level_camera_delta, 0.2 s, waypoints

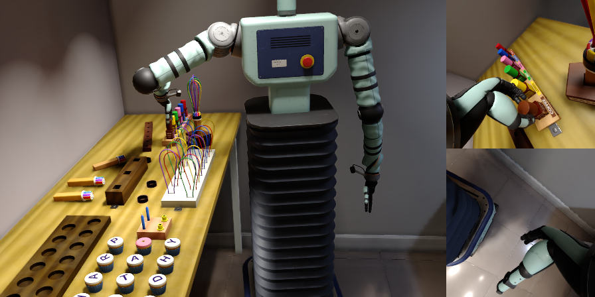R 544 1034 1823, -24 70 -68, 27 72 65, 81, tips 13 -10 103, 18 89 104, 3 90 105. L -277 665 2004, 0 98 -19, 1 -19 -98, 32, tips 13 -17 105, 20 -62 106, 5 -62 106. Base. Camera 1588, -2 37 93, 100 6 0

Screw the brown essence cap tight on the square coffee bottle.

R500500500t500500500i500500500m500500500 L500501500500505500490t500495500i500506500m500506500 B500500500
